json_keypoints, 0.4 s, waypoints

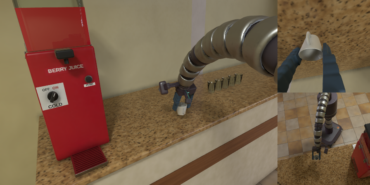R 781 363 1069, 42 26 -87, -53 85 0, 67. Camera -156 280 1514, 89 29 -34, 28 -96 -8
{"arm": {"points": [730.9, 332.7, 1173.4, 804.0, 326.1, 1068.9, 758.1, 400.6, 1068.7]}}

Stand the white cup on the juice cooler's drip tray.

{"arm": {"points": [621.8, 420.3, 1173.5, 689.4, 428.9, 1068.4, 643.8, 484.7, 1068.3]}}
